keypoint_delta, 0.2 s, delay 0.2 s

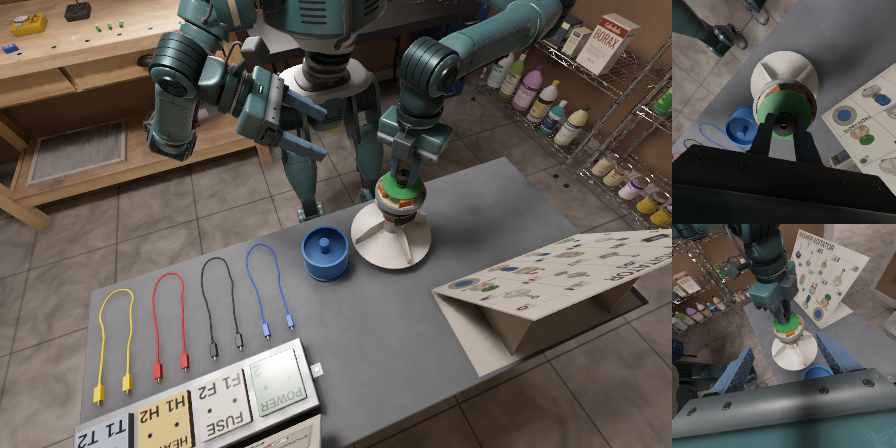R -40 325 396, 83 56 2, 2 1 -100, 88. L 117 434 399, -1 100 0, 82 0 -57, 27. Base. Camera 676, -3 83 55, 100 3 0

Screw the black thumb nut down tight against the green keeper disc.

R500500500 L499500501506500487497500510
